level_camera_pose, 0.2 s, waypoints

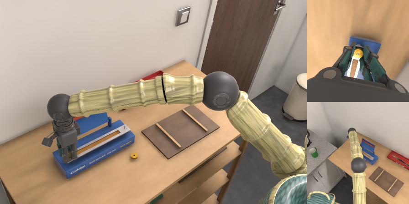R -219 950 721, 0 100 1, -56 -1 83, 22. Base. Camera 1054, 6 68 73, 100 -9 0
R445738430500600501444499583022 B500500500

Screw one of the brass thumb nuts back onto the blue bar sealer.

R445738430500600500438499578036
